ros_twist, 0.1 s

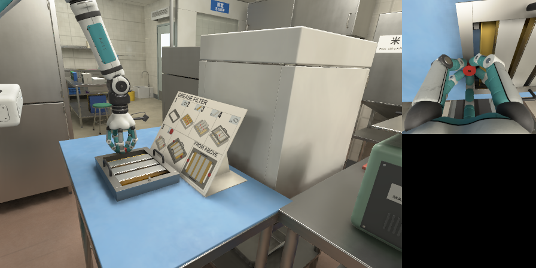R 463 1 52, 0 0 -100, -85 -53 0, 24, tips 0 -20 147, 18 -10 147, 13 16 146, -10 17 146, -19 -2 146. Base. Camera 221 -859 408, 56 77 -32, 82 -58 4

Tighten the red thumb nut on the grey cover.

twist: {linear: {x: 0.001, y: 0.000, z: 0.006}, angular: {x: 0.00, y: 0.00, z: 0.00}}
gripper: {position: 0.025}
thumb: {thumb_x: 0.000, thumb_y: 0.000, thumb_z: 0.000}
index: {index_x: 0.000, index_y: 0.000, index_z: 0.000}
middle: {middle_x: 0.000, middle_y: 0.000, middle_z: 0.000}
ring: {ring_x: 0.000, ring_y: 0.000, ring_z: 0.000}
little: {little_x: 0.000, little_y: 0.000, little_z: 0.000}
cmd_vel: {linear: {x: 0.000, y: 0.000}, angular: {z: 0.00}}
